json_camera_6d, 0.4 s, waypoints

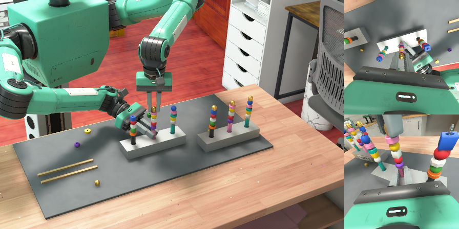R -65 63 1683, 79 56 -24, -53 44 -72, 13. L -59 -22 1627, -3 85 53, -100 0 -5, 15. Camera 1035, 4 -84 -54
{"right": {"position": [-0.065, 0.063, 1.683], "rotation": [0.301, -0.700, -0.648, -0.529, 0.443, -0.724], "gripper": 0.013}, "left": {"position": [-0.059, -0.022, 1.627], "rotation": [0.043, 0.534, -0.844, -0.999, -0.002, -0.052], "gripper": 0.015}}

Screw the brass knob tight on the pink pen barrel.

{"right": {"position": [-0.065, 0.063, 1.683], "rotation": [0.299, -0.700, -0.648, -0.526, 0.446, -0.724], "gripper": 0.000}, "left": {"position": [-0.058, -0.021, 1.627], "rotation": [-0.760, 0.315, -0.568, -0.648, -0.430, 0.628], "gripper": 0.013}}
